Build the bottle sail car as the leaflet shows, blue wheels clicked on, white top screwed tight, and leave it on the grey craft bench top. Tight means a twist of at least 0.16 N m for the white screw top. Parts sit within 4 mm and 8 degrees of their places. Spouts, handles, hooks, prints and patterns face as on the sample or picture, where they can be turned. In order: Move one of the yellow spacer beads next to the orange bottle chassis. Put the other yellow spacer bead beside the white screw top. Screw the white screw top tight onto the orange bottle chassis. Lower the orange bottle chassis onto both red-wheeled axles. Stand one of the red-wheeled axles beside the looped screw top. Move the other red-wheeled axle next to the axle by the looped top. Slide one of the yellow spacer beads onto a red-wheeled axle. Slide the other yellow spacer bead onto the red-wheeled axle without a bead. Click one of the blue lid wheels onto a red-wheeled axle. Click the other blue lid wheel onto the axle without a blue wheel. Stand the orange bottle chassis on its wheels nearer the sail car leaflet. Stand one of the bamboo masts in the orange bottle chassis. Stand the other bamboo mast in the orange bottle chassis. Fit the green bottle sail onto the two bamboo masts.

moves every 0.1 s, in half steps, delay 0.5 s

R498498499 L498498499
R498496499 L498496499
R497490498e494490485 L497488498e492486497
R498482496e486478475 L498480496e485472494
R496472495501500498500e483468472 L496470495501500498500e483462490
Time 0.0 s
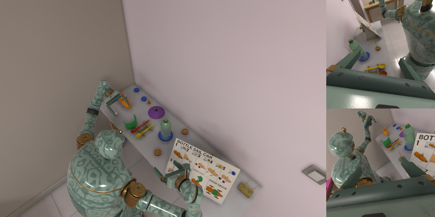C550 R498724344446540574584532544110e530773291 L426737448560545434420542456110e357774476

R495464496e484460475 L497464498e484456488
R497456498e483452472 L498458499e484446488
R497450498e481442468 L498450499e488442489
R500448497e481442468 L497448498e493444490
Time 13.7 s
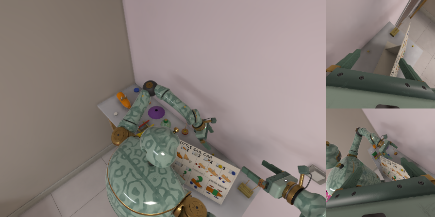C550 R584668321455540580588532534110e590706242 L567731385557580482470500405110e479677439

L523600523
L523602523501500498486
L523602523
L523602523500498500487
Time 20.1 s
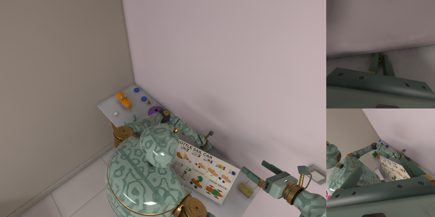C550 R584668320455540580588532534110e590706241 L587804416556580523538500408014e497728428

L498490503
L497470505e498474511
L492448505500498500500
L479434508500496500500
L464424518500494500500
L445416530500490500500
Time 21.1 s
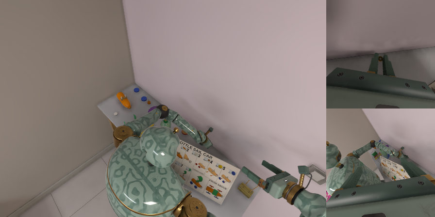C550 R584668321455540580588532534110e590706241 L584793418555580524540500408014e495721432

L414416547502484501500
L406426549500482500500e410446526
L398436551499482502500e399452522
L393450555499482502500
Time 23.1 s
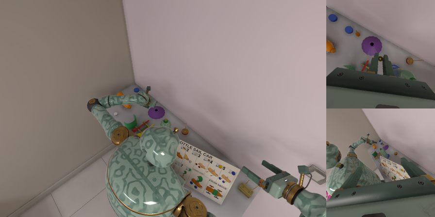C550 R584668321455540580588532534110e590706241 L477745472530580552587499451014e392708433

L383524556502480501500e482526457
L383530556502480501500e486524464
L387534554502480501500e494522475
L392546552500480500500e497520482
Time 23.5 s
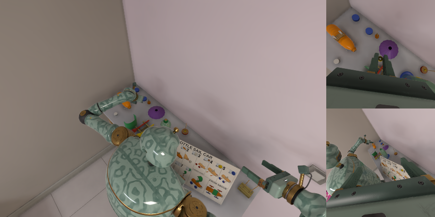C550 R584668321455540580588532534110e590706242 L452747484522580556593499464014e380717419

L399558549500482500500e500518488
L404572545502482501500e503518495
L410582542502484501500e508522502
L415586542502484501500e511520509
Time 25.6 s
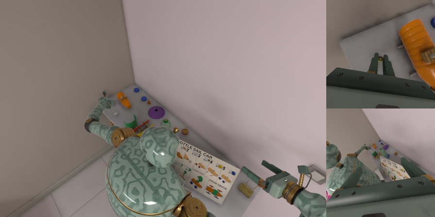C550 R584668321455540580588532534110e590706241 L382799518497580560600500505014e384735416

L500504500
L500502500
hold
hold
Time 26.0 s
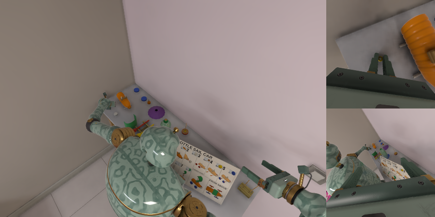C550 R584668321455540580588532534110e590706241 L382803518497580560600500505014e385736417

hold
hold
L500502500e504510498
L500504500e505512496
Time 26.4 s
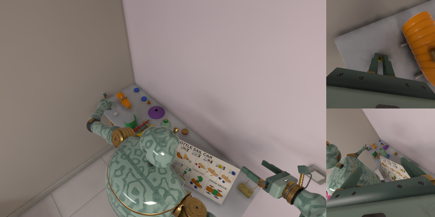C550 R584668321455540580588532534110e590706241 L382804519497580560600500505014e386737417

L498506499e505510499
L498508499e505508499
hold
L498510499499500502500
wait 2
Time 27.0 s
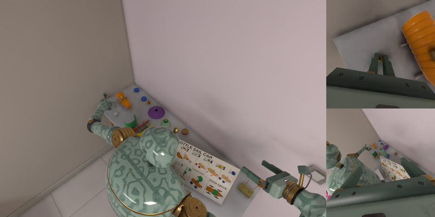C550 R584668321455540580588532534110e590706242 L382804519497580560600500505014e386738417

hold
L498510499498500499514
hold
hold
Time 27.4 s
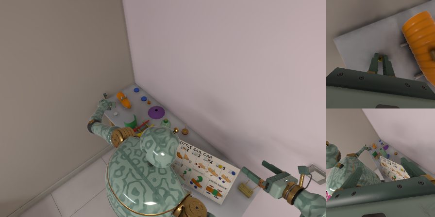C550 R584668320455540580588532534110e589706241 L382804519497579561600500505014e386739416

hold
hold
hold
hold
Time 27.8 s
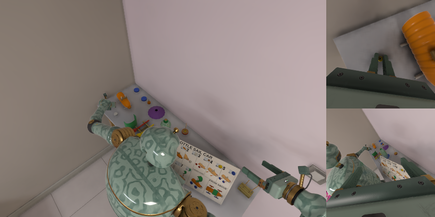C550 R584668320455540580588532534110e589706241 L382804519497579561600500505014e386739416

L503510499
hold
hold
L503508499
L503504499
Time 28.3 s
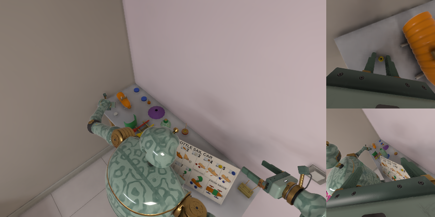C550 R584668320455540580588532534110e589706241 L381804518497579561600500505027e386739416

L503496499
L503480499
L502462501
L500448500
L500438500e483480493
L500436500e485482491
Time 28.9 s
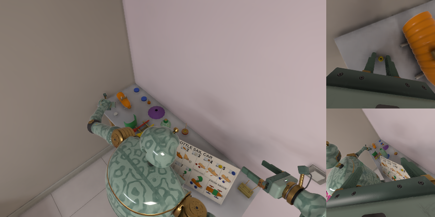C550 R584668321455540580588532534110e589706241 L382804518497580560600500505028e386739416

L500438500e488484493
L500452500
L500468500
L500484500
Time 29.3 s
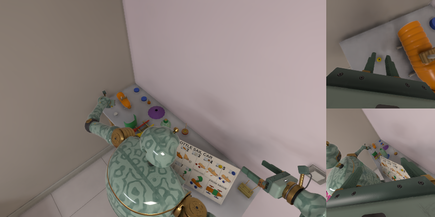C550 R584668321455540580588532534110e589706241 L382796518497580560600500505028e384735415

hold
hold
hold
hold
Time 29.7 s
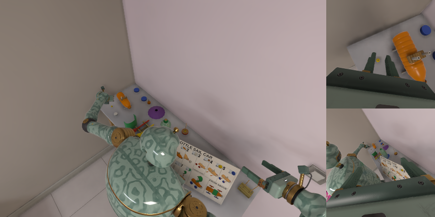C550 R584668321455540580588532534110e590706241 L382784518497580560600500505028e381732414

R498498503501500503500
R494496506503498506500
R491492511505498512500
R488488516507496516500
R483484520510496522500e502510504
R481478521510496529500e500512500
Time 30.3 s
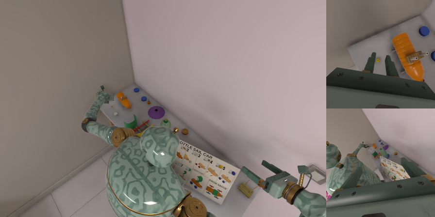C550 R584668321455540580588532534110e589706241 L382783518497580560600500505028e381731413

R480472523511494537500e503514506
R480466523513492545500e504520509
R484460523513492552500e501526505
R491454520513492561500
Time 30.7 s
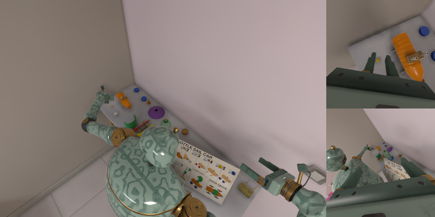C550 R582666324449532580584539538110e590708243 L382783518497580560600500505028e381731413

R499448518511492572500
R512446514509490582500e499538506
R527448509506488587500e495538504
R549450508503486597500e494542506
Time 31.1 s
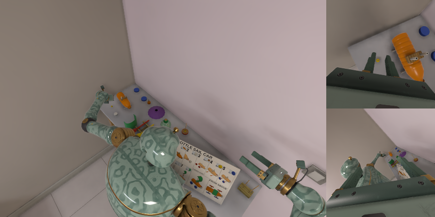C550 R578660328439509579568558545110e591711244 L382783518497580560600500505028e381731413

R569462508500484607500e491546504
R590482509497482615500e487550502
R607504512494480620500
R621534516491478625500
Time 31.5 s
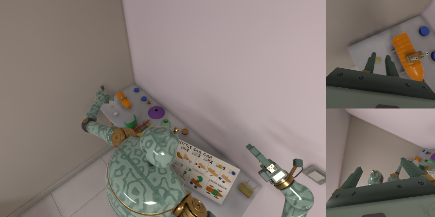C550 R578651332438476575533578553110e591717246 L382783518497580560600500505028e381731413

R625568520487476627500
R621604523485476631500
R608638526484476632500
R587670526482478636500
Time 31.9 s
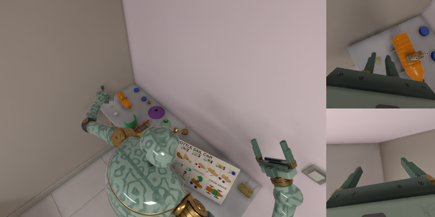C550 R591643333463437569465578552110e590726247 L382783518497580560600500505028e381731413

R560698520478480636500
R534718506474486634500e454520464
R507728488470494633500e455506457
R484720468467502627500e459488452
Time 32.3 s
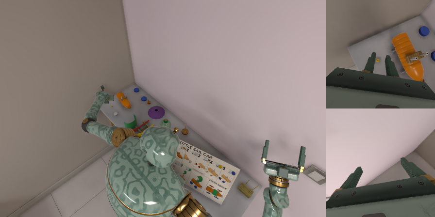C550 R620660338521436574406507533110e584736245 L382783518497580560600500505028e381731413

R469698449464510611500e468468448
R459674436463518599500e477454452
R451652429461522589500e486448457
R446628426462526580500e494444466
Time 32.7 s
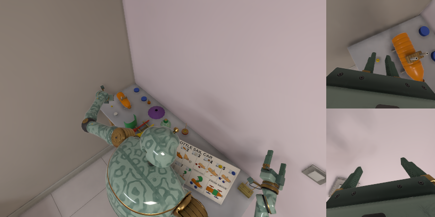C550 R632702341550488586437427526110e575744239 L382783518497580560600500505028e381731413

R441610423461528570500e497446473
R438592424461526563500e502448480
R439576427461526554500e506452485
R441562430463524548500e510456492
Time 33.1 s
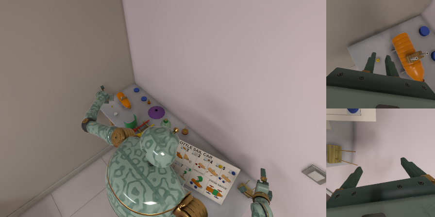C550 R626739332545541579501411546110e567740229 L382783518497580560600500505028e381731413

R444548437465522540500e510458494
R450538443466520533500
R456528448469516528500
R464520458475514522500
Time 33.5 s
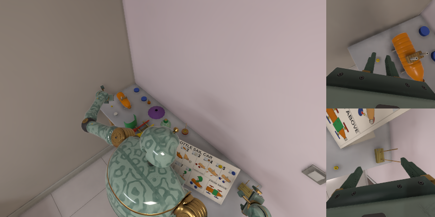C550 R612766315522582553557445561110e565730223 L382783518497580560600500505028e381731413

R471516467478512517500
R477510472483508513500
R483506481488506509500e508484502
R491502488
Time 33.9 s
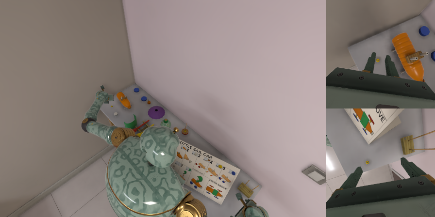C550 R600776302503596529578480559110e566722221 L382783518497580560600500505028e381731413

R498500496497500501500
hold
hold
hold
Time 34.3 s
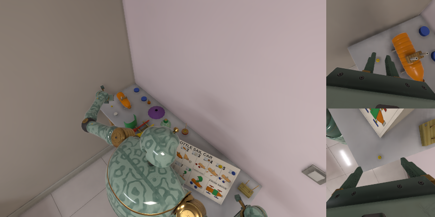C550 R594779295493599515584498555110e568719221 L382783518497580560600500505028e381731413

R500508500
R500518500500500500460
R500532500500500500460e499516502
R500542500500500500460e500522504
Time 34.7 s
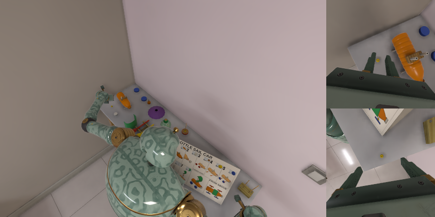C550 R593779294492599513584500554110e568717221 L382783518497580560600500505028e381731413

R501548498500500500460
R499548497500500500461
R498536499
R500522500
R500510500
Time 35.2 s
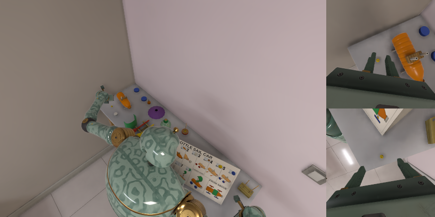C550 R593783294492599513584500554076e569718222 L382783518497580560600500505028e381731413

hold
R500500500
hold
R500500500
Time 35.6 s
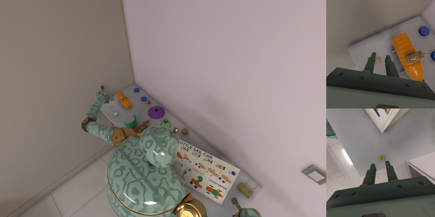C550 R593793294491599513584500554028e570720223 L382783518497580560600500505028e381731413

R499506502
R497516505
R498528508
R498536511502502501500
R498538508
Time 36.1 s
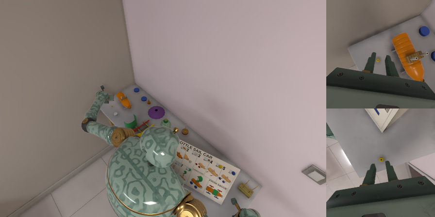C550 R593794294492599513584500554028e571719223 L382783518497580560600500505028e381731413

R498534503
R497522501
R499512502
hold
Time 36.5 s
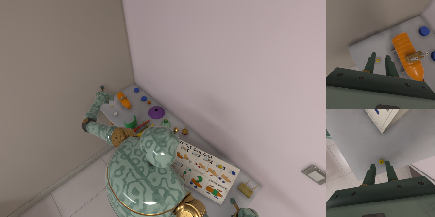C550 R593799296491599513584500554028e573718225 L382783518497580560600500505028e381731413

hold
R500500500500500500484
hold
hold
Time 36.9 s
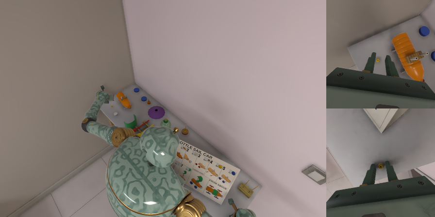C550 R592805297491599514584500553028e582710232 L382783518497580560600500505028e381731413

R498500499500500500497
hold
hold
hold
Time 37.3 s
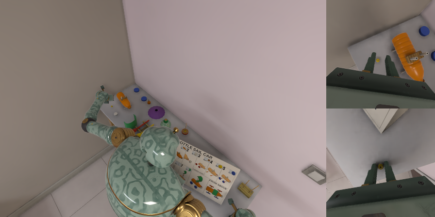C550 R593805297491599514584500554014e583708233 L382783518497580560600500505028e381731413

hold
Re498504499
Re495506497
R500502500e495506497
Re496504500
hold
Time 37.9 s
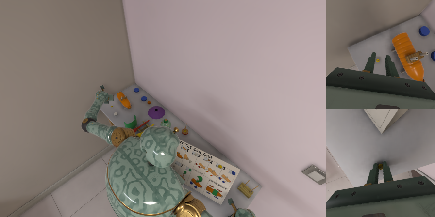C550 R592805297491599514584500554014e583708233 L382783518497580560600500505028e381731413

hold
hold
R500500500
hold
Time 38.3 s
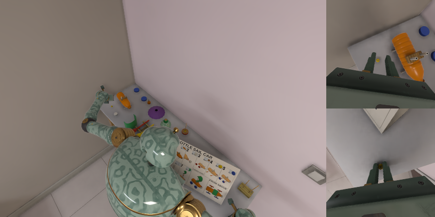C550 R592805297491599514584500554014e582709232 L382783518497580560600500505028e381731413

hold
R500494500 L510490494501496498500
R500484500 L523478488500494496500
R500468500503498499500 L541460478499490490500
R501456498503496499500 L556444468500486484500e486500476
R506444497508488498500 L573430459501480479500e487502474
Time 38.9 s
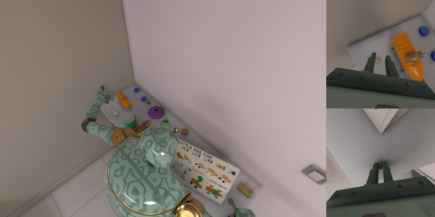C550 R592805297491599513584500554014e582709232 L382783518497580560600500505028e381731413

R513436494516480496500 L585422455502478478500e490496482
R520432486526470492500 L591418452500478477500e490486489
R523432481531460491500 L590420451500478477500e494484499
R525432478535454488500 L595426449498476476500e498482508
